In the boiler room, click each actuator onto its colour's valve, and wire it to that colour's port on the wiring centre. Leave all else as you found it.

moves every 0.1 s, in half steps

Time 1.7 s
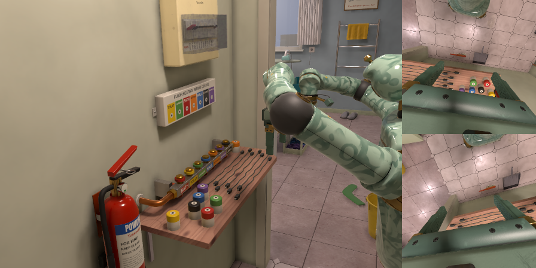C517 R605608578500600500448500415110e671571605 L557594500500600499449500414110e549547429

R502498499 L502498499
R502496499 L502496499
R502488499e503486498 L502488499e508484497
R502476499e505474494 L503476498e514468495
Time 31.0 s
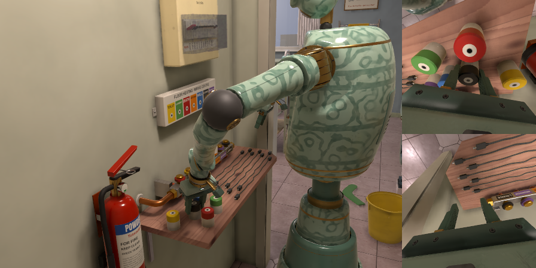C517 R566617642468594516453498412052e653580646 L491648501484595526415500447040e512545437

L502456499
L502422499
L503400503
L518398531
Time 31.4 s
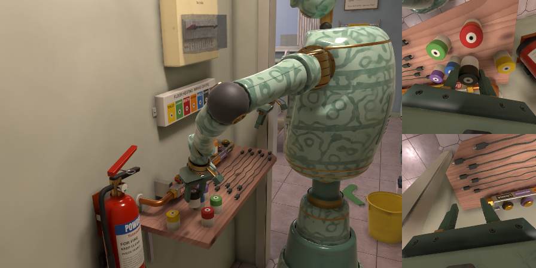C517 R566617642468594516453498412052e653580646 L491634501484595526416500446040e516539431

L536416563500502500500e485476515
L550448596
L558476614500502500500
L566492624500504500500
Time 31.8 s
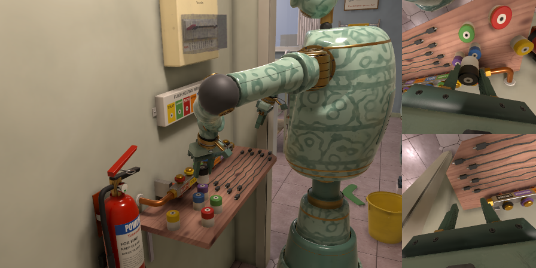C517 R566617642468594516453499412052e653580646 L498622516484595525415500447040e509537440

L566494624
L566492624502502499500e449512635
L566492622e462508645
L562492624502502499500
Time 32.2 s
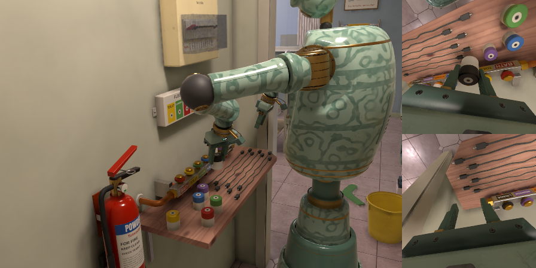C517 R566617642468594516453499412052e653580646 L513621544484595526414500449040e498540468

L556494626
L549494629502504499500
L544494631
L539494631
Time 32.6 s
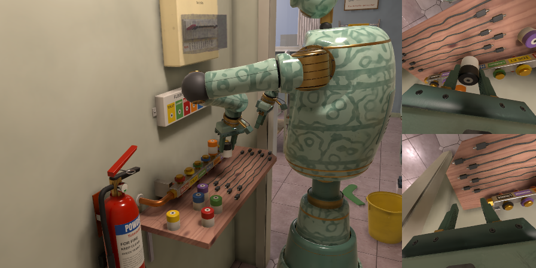C517 R566617642468594516453499412052e653580646 L523620571485595526413500450040e498542498

L537494632500502500500
L535494633500504500500
L535496633
L533496632502502499500
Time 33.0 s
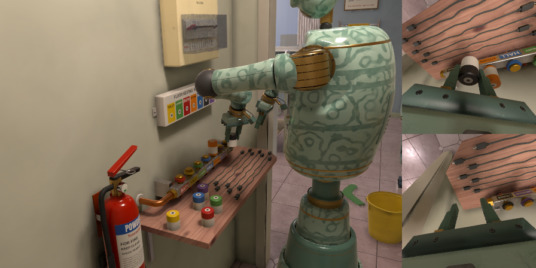C517 R566617642468594516453499412052e653580646 L531619599485596525412499452040e509544523

L527496628
L498502607503502501500
L472510582503502501500
L454514550
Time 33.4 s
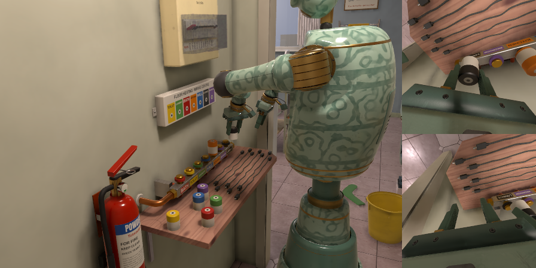C517 R566617642468594516453498412052e653580646 L532620622486596526412500453040e523549540

L455512528
L470508511
hold
L495500498
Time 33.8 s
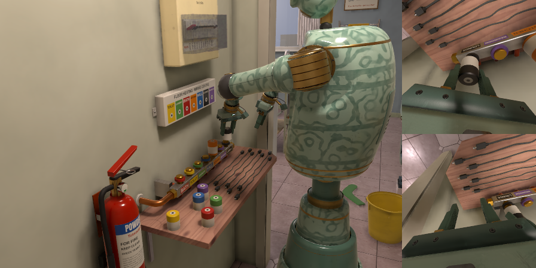C517 R566617642468594515453498412052e653580646 L526622626486595527412500453040e526551541

hold
hold
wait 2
L497498499
hold
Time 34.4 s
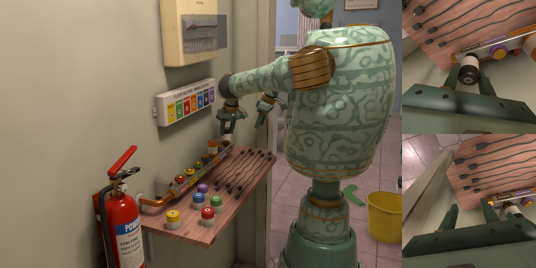C517 R566617642468594515453498412052e653580646 L526622625486595527412500453040e526551541

hold
hold
L496504502
L492510501501500502500
L494514501
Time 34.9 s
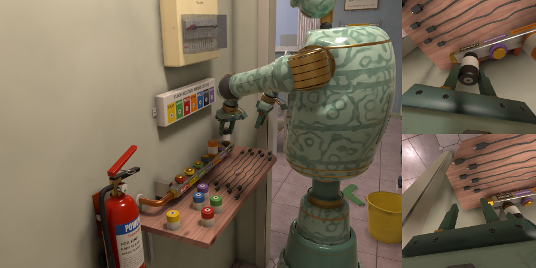C517 R566617642468594515453498412052e653580646 L525623626485595527412500453040e527551542

L500516500
L502516499
L502518499
L499522498
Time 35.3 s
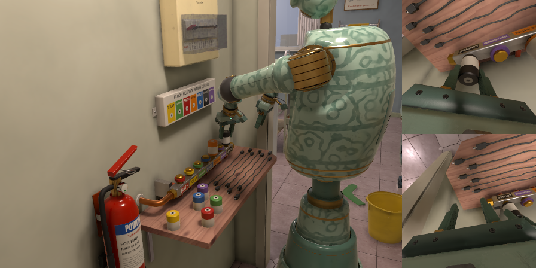C517 R566617642468594516453498412052e653580646 L525626626485595527412499453040e528553542

L499528498
L499536498
L499536498
L499528498
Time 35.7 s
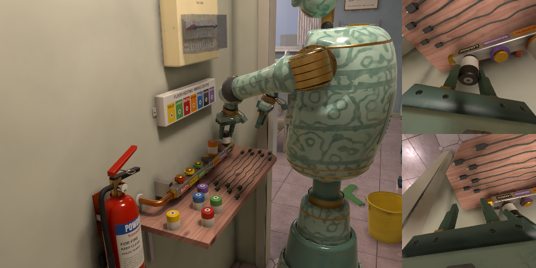C517 R566617642468593516453499412052e653580646 L525626626484595527412499453040e529554542

L499518498
L499508498e498496501
L499500498
L499498498
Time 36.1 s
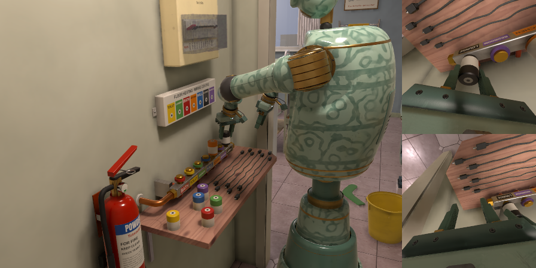C517 R566617642468594515453498412052e653580646 L525626626485595527412499453040e528553542

hold
hold
L499498498500500500511
hold
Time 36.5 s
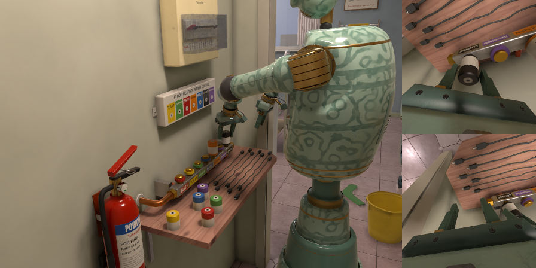C517 R566617642468594516453498412052e653580646 L524626626485595527412499453051e528553542

hold
hold
L506492498
L514480492500498500500
L522462480500494500500
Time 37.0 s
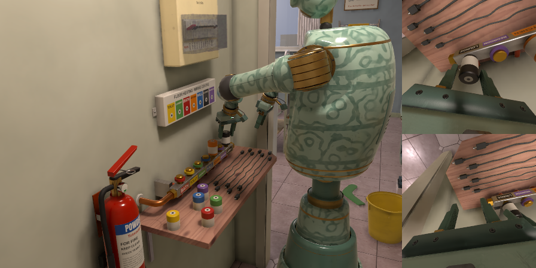C517 R566617642468594515453498412052e653580646 L525625625485595527412499453051e526551541

L531444461500488500500
L517452434500484500500
L489484404500480500500
L466512386499478498500e432482423
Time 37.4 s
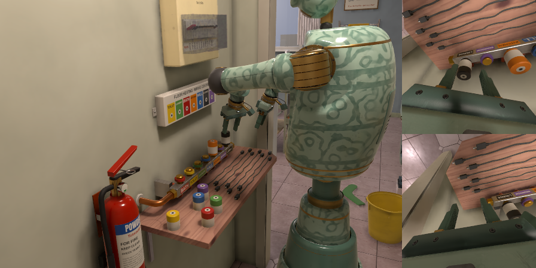C517 R566617642468593515453498412052e653580646 L528616613481595526418499443051e515544533

L456524382499478498500
L456528382497480499500
L455530380497480499500
L453530381497480499500
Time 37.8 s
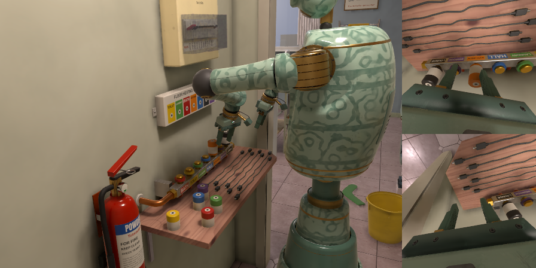C517 R566617642468594515453498412052e653580646 L519621588479595523427500432051e504543514

L453530381499480498500
L453530381500480500500
L455528380498478501500
L456528382497478499500e489504398
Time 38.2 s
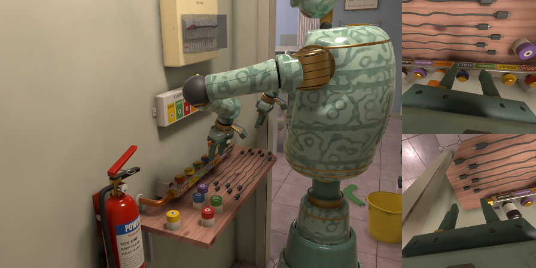C517 R566617642468594515453498412052e653580646 L510627564476595519437500422051e498545493

L456528382497480499500e494500396
L456528388500480500500e502502399
L459526396500482500500
L467520414498486501500
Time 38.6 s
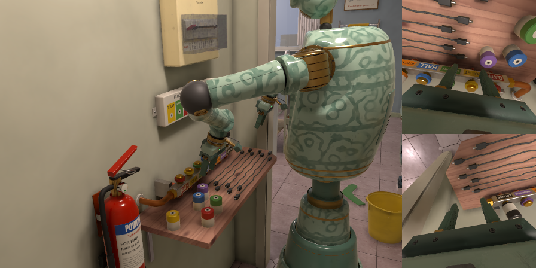C517 R566617642468594515453498412052e653580647 L501633541474595516449500414051e498545471

L478514440498490501500
L488508466500494500500
hold
L498500496
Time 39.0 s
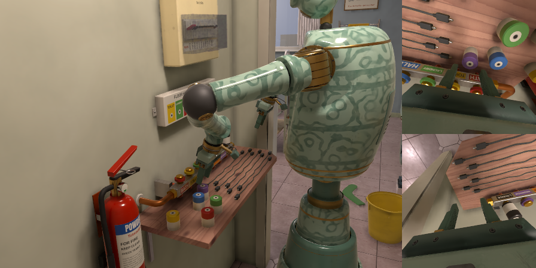C517 R566617642468594515453498412052e653580646 L498635532473595514453500412051e500546463

hold
hold
L498512501
L494526502498500501500
L494544502
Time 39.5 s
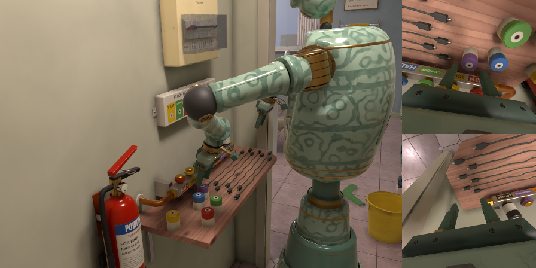C517 R566617642468594516453498412052e653580646 L497637532473595514453499412051e500547464

L496552502
L497548499
L500534500e503516512
L500518500
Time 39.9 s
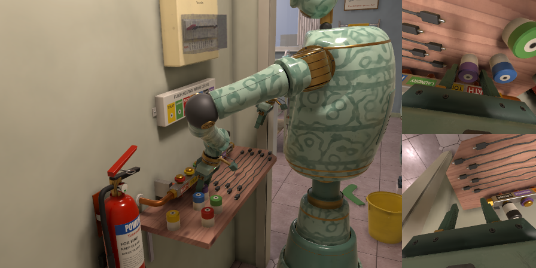C517 R566617642468594516453498412052e653580646 L497647532473595513453499412051e501553467

hold
hold
L502498499500500500460
L502500499500500500460
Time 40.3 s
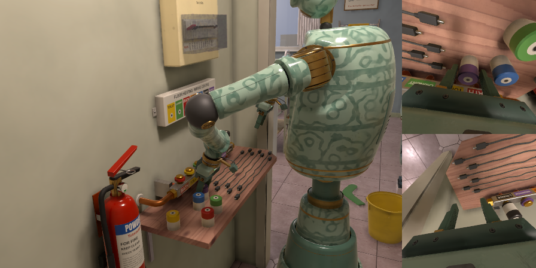C517 R566617642468594515453498412052e653580646 L497648532473595513453499412041e501553467

L500500500500500500460
hold
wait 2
L500484500
L503464501
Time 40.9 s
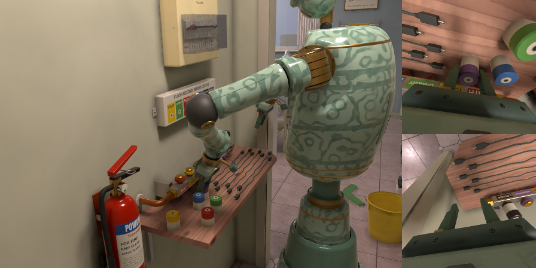C517 R566617642468594515453498412052e653580646 L497647532473595513453499412041e501552467

L510438509500502500500
L524422525500506500500
L548426551500512500500e485466541
L569440575498516501500e483478573
